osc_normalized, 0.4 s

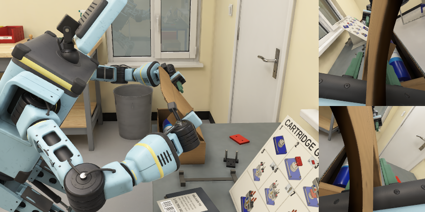R 561 -138 168, 9 98 -18, 76 5 65, 36. L 561 147 169, 9 -98 -18, -76 5 -65, 40. Base. Camera 442 -1139 616, 3 93 -36, 100 -3 0

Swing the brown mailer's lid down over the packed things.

[0.046, -0.018, 0.043, 0.009, 0.075, 0.002, -0.23, 0.048, 0.016, 0.043, -0.014, 0.076, 0.009, -0.23, 0.000, 0.000, 0.000]
